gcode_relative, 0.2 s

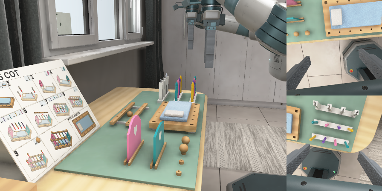R 509 -120 290, 0 0 -100, 0 -100 0, 128. L 438 350 265, 0 0 -100, 0 -100 0, 128. Base. Camera 484 1276 374, 19 -95 -24, -98 -19 0

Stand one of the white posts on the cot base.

T1 G91 G1 X-0.1 Y-0.1 Z0.1
T2 G91 G1 X-0.1 Y-0.1 Z0.1
M100 (base) 6.6 26.8 -0.4
